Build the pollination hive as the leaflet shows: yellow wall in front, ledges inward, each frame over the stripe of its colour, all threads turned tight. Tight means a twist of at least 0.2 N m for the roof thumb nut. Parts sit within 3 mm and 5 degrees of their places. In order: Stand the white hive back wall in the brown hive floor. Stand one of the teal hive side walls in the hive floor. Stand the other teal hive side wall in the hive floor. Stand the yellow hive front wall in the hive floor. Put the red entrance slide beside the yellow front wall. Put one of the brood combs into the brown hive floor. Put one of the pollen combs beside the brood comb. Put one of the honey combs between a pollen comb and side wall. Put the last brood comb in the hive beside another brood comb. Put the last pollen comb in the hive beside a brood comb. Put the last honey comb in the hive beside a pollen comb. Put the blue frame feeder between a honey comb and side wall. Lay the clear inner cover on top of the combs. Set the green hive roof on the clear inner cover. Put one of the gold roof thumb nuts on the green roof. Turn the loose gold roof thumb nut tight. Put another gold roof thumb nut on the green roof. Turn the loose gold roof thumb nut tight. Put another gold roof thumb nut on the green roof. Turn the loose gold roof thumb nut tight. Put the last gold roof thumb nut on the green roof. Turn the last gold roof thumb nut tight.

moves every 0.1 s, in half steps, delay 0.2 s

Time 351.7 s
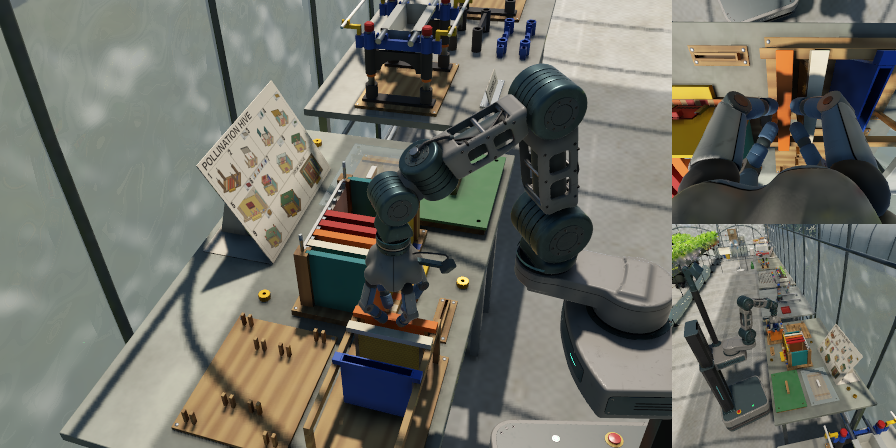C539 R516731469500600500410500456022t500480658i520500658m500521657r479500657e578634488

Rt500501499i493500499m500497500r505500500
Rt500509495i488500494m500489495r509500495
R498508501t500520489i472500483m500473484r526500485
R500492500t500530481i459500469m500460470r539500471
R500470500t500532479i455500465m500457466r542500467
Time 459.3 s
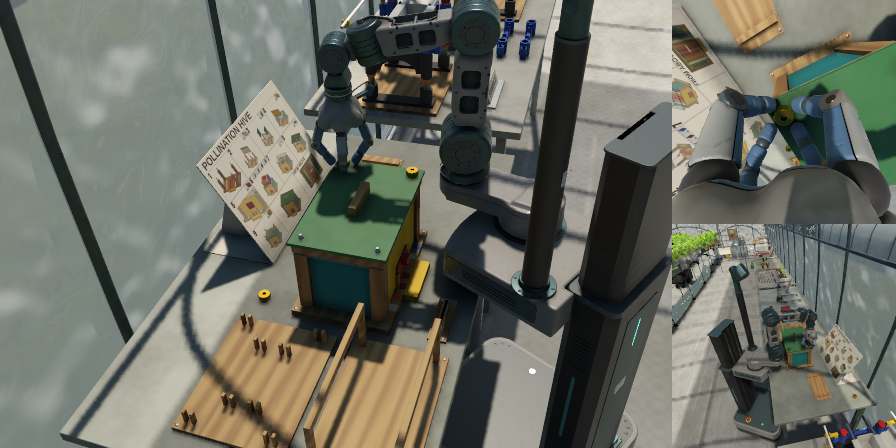C539 R492713576500600500522500402036t500472657i527500657m500527658r473500657e562633566

R500500500500384500500t500505500i495500500m500494500r505500500
R500500500501402502500t500511500i489500500m500488500r511500500
R502500499498426501500t500511500i489500500m500488500
R502498499498460501500t500511500i489500500m500489499r511500500
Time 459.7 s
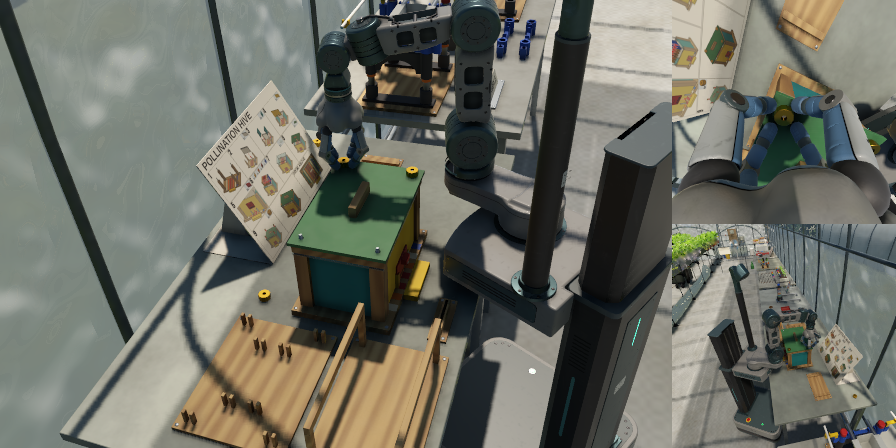C539 R492713576500600501587500450027t500477657i523500657m500523658r476500657e563633570

R500500500500486500500t500502498i496500497m500495497r502500498
Rt500506495i489500493m500488492r510500494
Rt500511492i483500488m500481488r516500489
R500500500500506500500t500515492i478500487m500477486r521500488
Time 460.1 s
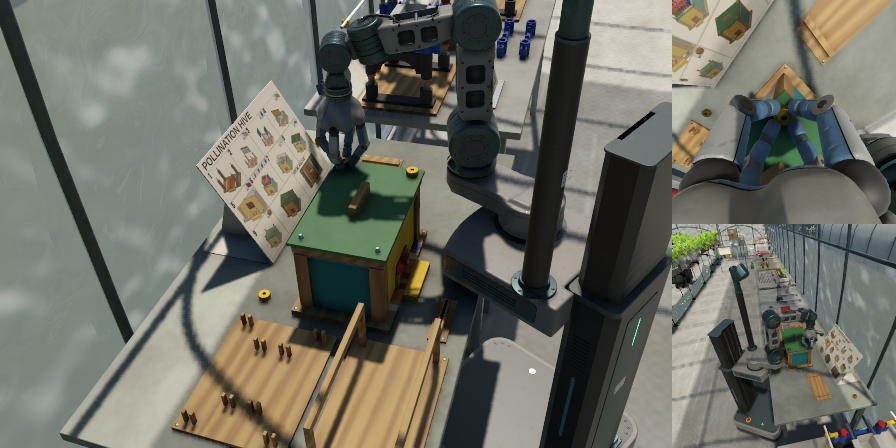C539 R493713576500600500594500467022t500479658i521500658m500520658r479500658e563633571

R500498500500528500500t500523486i467500477m500466476r532500478
R500498500500556500500t500527483i461500471m500460470r538500472
R500498500500586500500m500460469r538500471
R500496500500608500500i461500471e499500477
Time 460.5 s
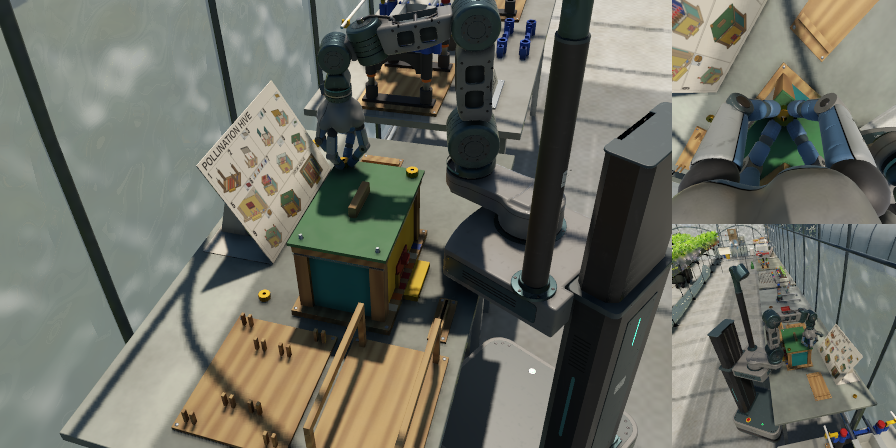C539 R492713576500600500586500449019t500481656i519500656m500519657r481500656e563633570

R500496500500618500500m500460469
R500496500500620500500
R500496500500620500500
R500496500502622499500
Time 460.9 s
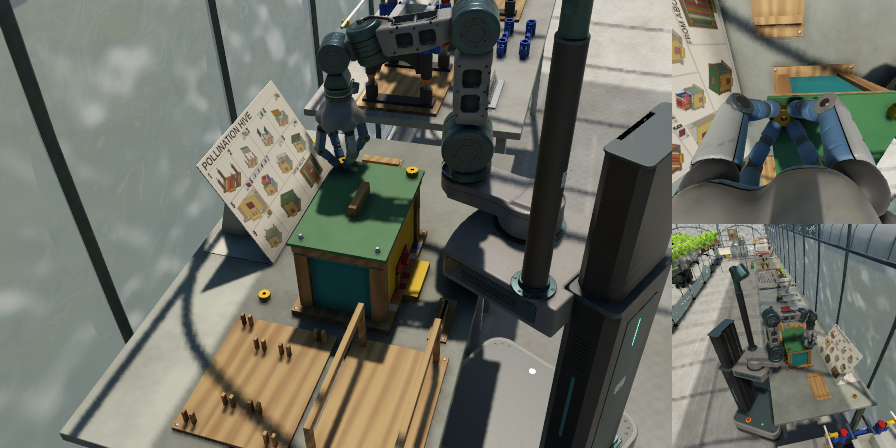C539 R492713576500600499520499402019t500481656i519500656m500519657r481500656e562633566

R500496500502622499500
R502496499500620500500
R502496499500620500500
R500496500500620500500
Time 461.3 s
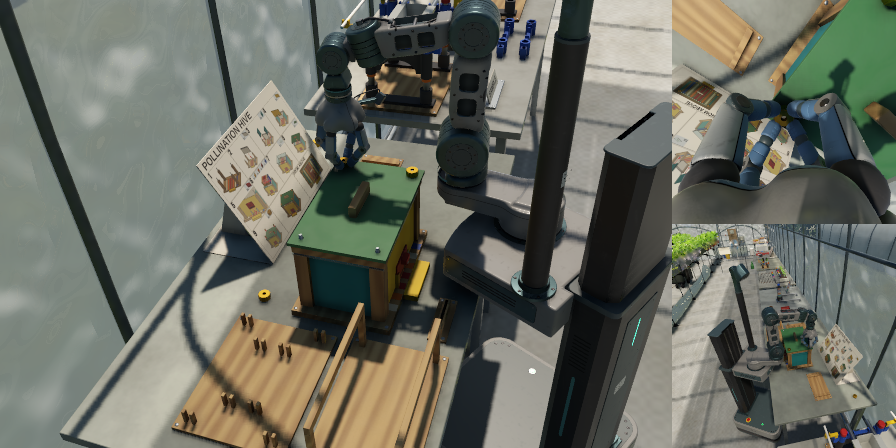C539 R492713576500600500437500423019t500481656i519500656m500519657r481500656e561633561

R502496499500620500500
R502496499500620500500
R502496499500622500500
R502496499500622500500e488500466
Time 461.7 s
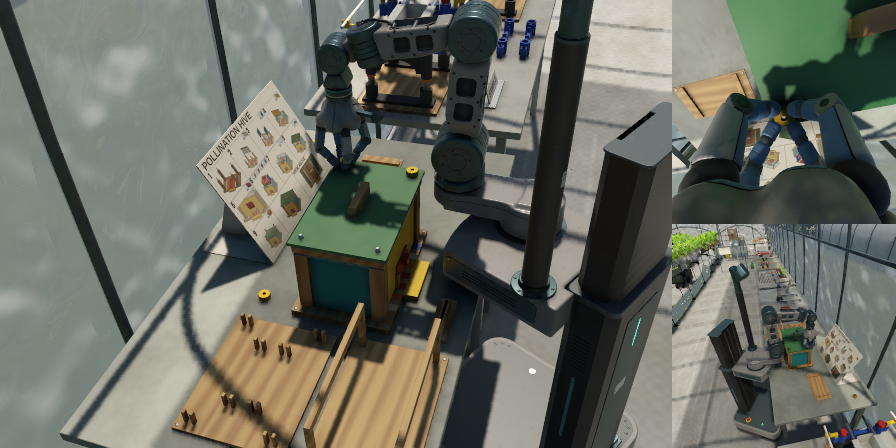C539 R492713576500600500400500500019t500481656i519500656m500519657r481500656e560633556

R502496499500620500500
R500496500499620498500
R500496500499620498500
R502496499500620500500
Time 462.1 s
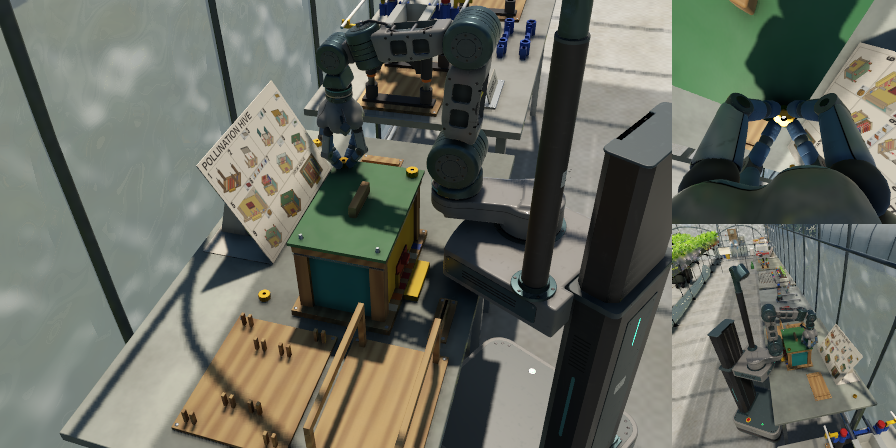C539 R492713576500600500437500578019t500481656i519500656m500519657r481500656e558633549

R502496499500620500500
R502496499500620500500
R500496500500620500500
R500494500500622500500
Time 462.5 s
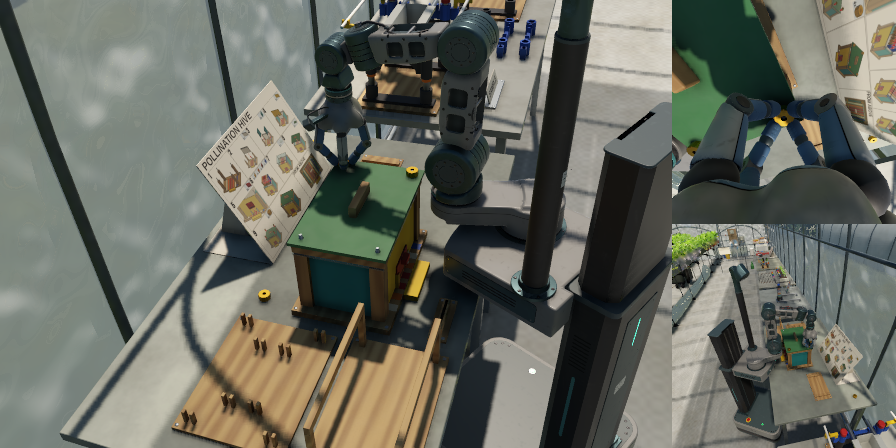C539 R492713576500600500520500598019t500481656i519500656m500519657r481500656e555633545

R500494500500622500500
R500496500500620500500
R500494500500620500500
R500494500500616500500t500520488i469500479m500468478r530500480
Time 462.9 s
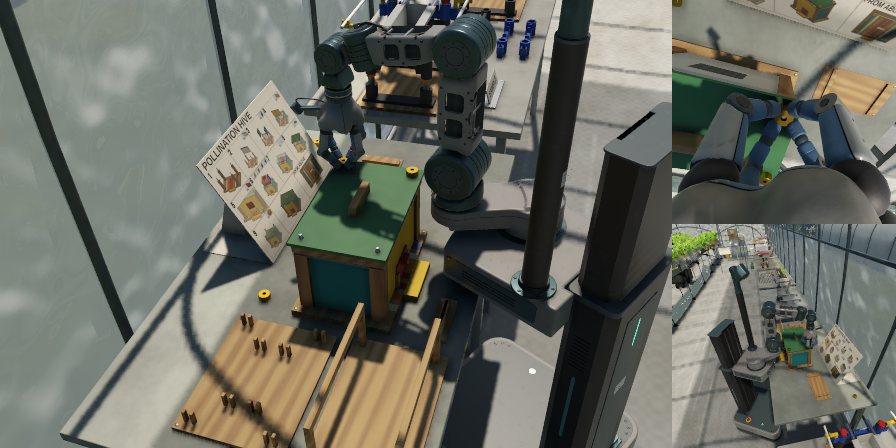C539 R492714576500600500589500546019t500481656i519500656m500519657r481500656e553633541

R500494500502598499500t500507497i489500495m500488495r511500495
R500494500502570499500t500499500i501500500m500501500r499500500
R500496500500516500500t500497500i503500500m500503500r497500500
R500496500501464502500t500496499i504500499m500504499r496500499
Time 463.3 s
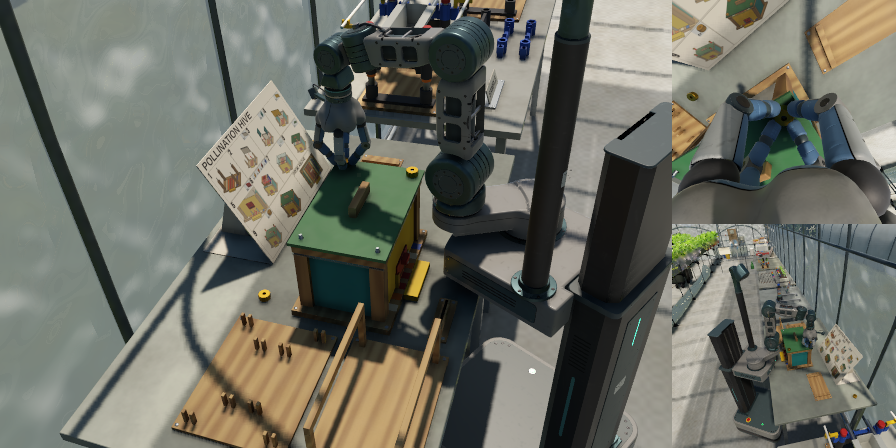C539 R492713576501600500597499478022t500479657i520500657m500520658r480500657e551633538

R502498499500422500500i503500499m500503499
R502500499500400500500t500498500r498500500
R500500500500390500500t500498501i502500501m500503500r498500501
R500500500500388500500t500498501i502500501m500503500r498500501
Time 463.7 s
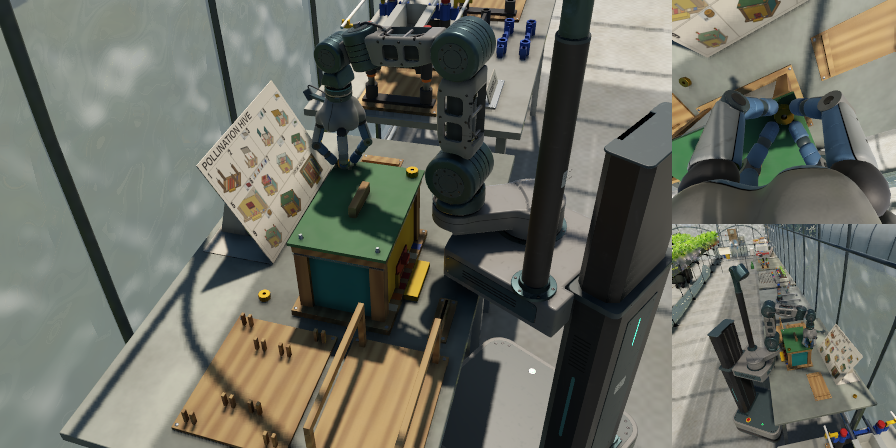C539 R492713576500600500597500524029t500476656i524500656m500524657r476500656e553633539

R500500500500388500500t500498501i502500501r497500501
R501500502499388498500t500498501i502500501
R501500502499388498500
R500498500500388500500
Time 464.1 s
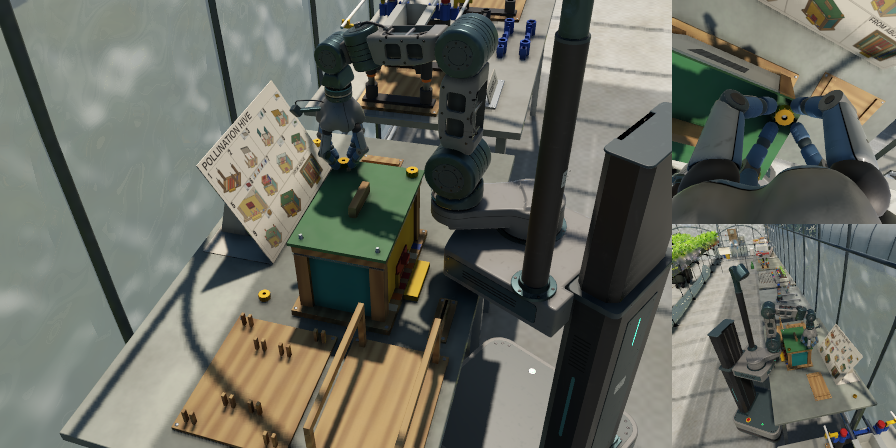C539 R492713576500600500548500588034t500474657i526500657m500527657r474500657e555633543

R502498499498388501500i501500500
R502500499500390500500
R501500502500390500500
R500498500500388500500
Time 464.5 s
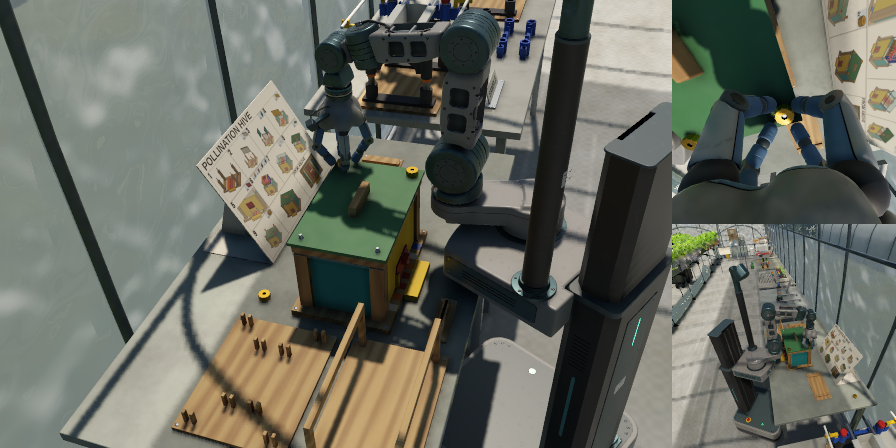C539 R493713576500600500469500595035t500473657i527500658m500527657r473500657e557633547

R500498500499388498500
R500500500499388498500
R498500501500388500500
R500500500500390500500
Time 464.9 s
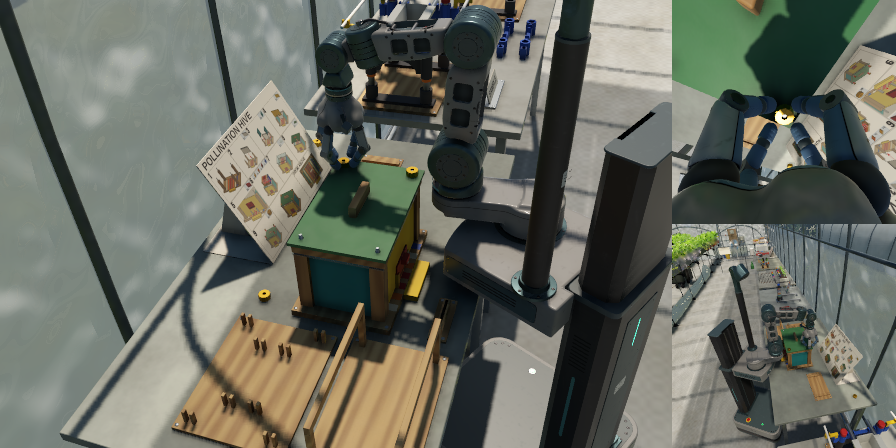C539 R492712576500600500409500542035t500473657i527500658m500527657r473500657e559633553

R500498500500390500500
R500498500500388500500
R501500502500388500500
R501500502500392500500t500506500i494500500m500495500r505500500
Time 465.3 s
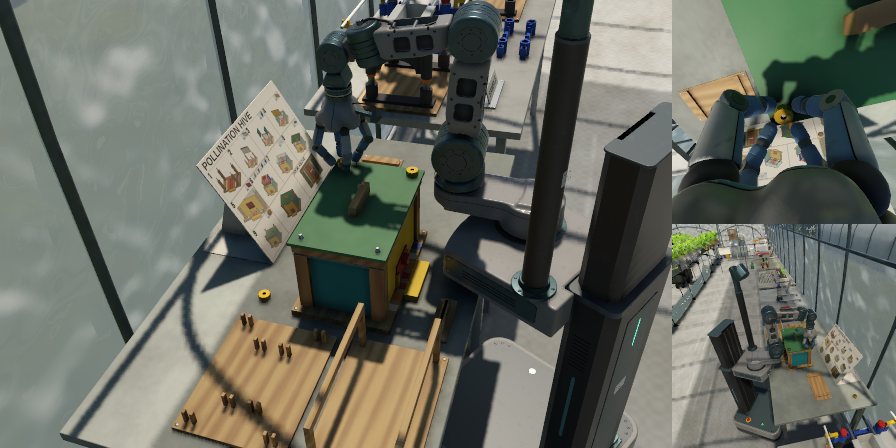C539 R492712576500600500407500462035t500473657i527500658m500527657r473500657e561633558

R500500500500410500500t500512500i488500500m500489500r511500500
R500500500500432500500t500512500i488500500r511500500
R500500500500462500500i489500500m500489500r511500500
Rt500510494i485500491m500486492r514500492
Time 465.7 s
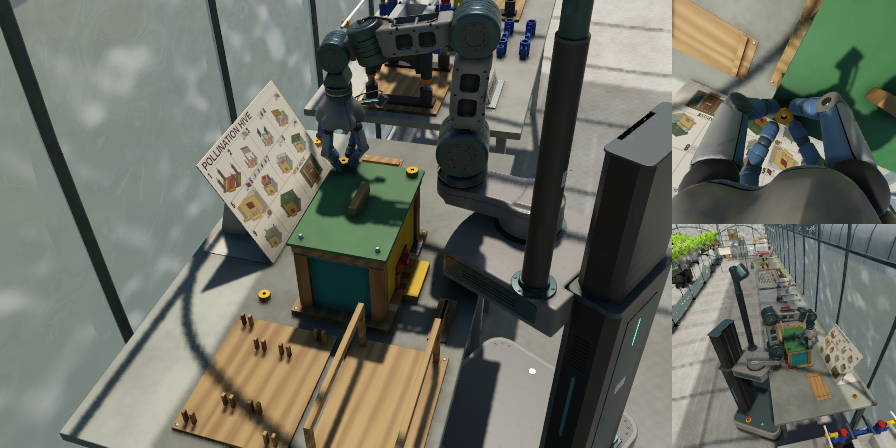C539 R493712576500600500451500413022t500480659i521500659m500521658r479500658e562633562

Rt500521486i469500478m500470479r530500479
Rt500529479i458500465m500460467r540500467
R500504500499506498500t500523485i465500473m500467475r533500475e496500491
R500504500499532498500t500519487i470500476
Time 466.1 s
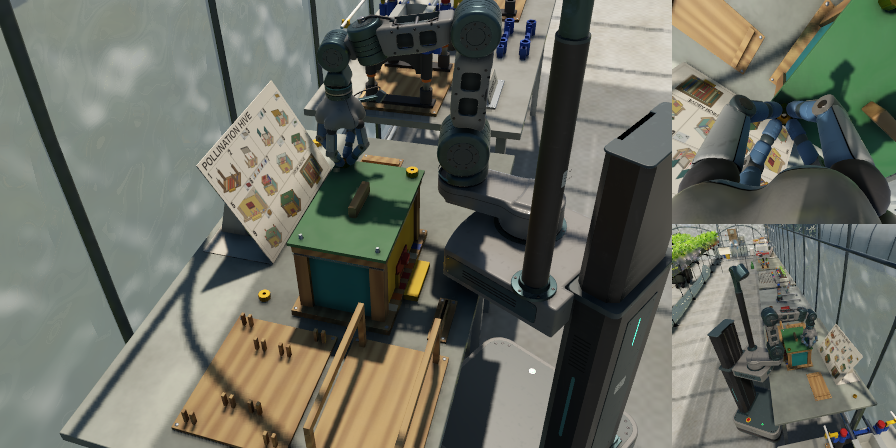C539 R492712576499600500456500410008t500486655i513500655m500514654r486500655e562633563

R500504500500560500500t500520486i469500475r530500476
R500504500500582500500i468500475m500469476r531500476
R500504500500596500500t500521485i467500473m500468474r532500474
R500504500499602498500
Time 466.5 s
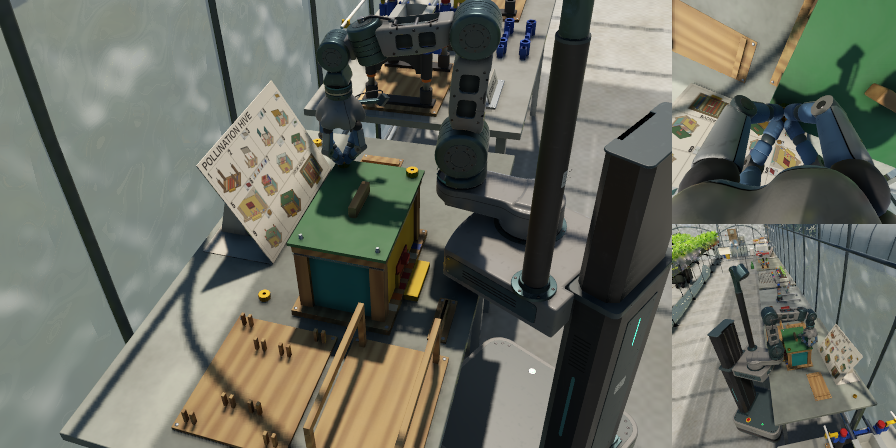C539 R492712576500600500427500432008t500486654i513500655m500514654r486500654e561633560

R500504500499602498500
R500504500500602500500
R500504500500600500500
R500504500500592500500
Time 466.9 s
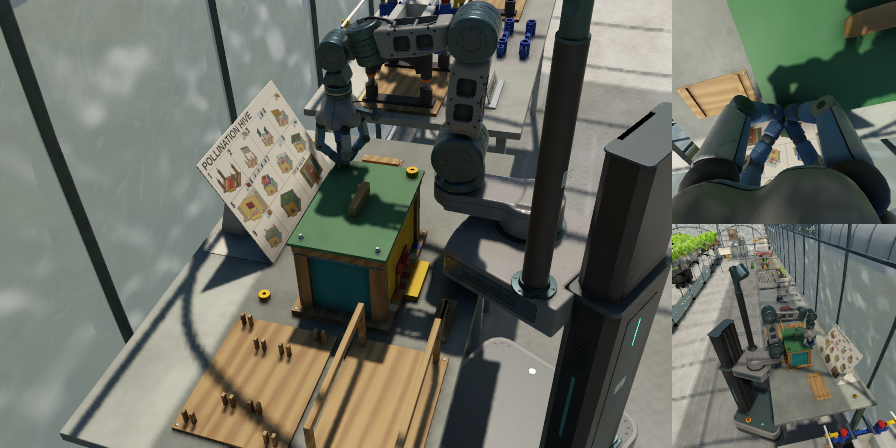C539 R492712576500600500400500497008t500486654i513500655m500514654r486500654e560633555

R500504500499582498500
R500504500499570498500
R500504500500562500500
R500504500500558500500
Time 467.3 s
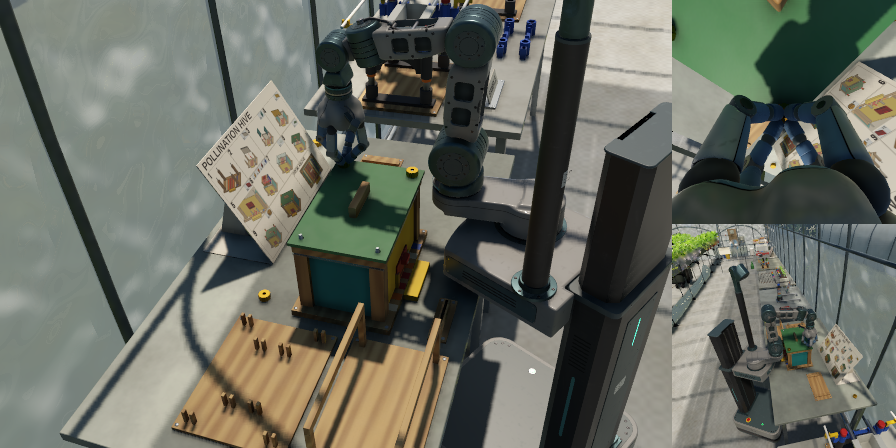C539 R492712576500600500415500553008t500486654i513500655m500514654r486500654e559633552

R500504500500556500500
R500504500499556498500
R500504500500556500500
R500504500498558501500
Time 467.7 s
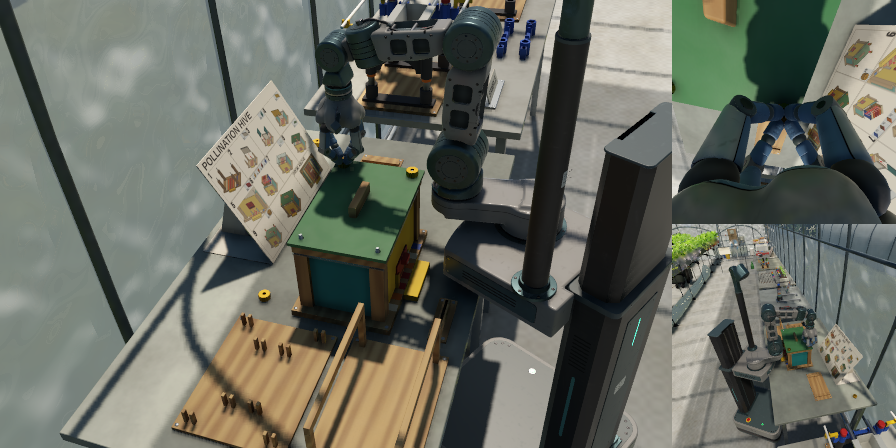C539 R492712576500600500443500582008t500486654i513500655m500514654r486500654e558633549

R500504500498558501500
R500504500499556498500
R500504500500556500500
R500504500500558500500
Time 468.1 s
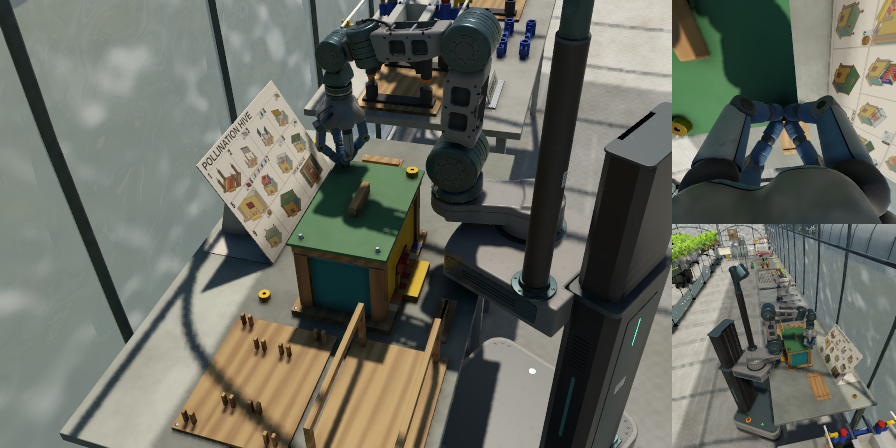C539 R492712576500600500479500598008t500486654i513500655m500514654r486500654e557633547

R500504500500558500500
R500504500500558500500
R500504500498556501500
R500504500498544501500
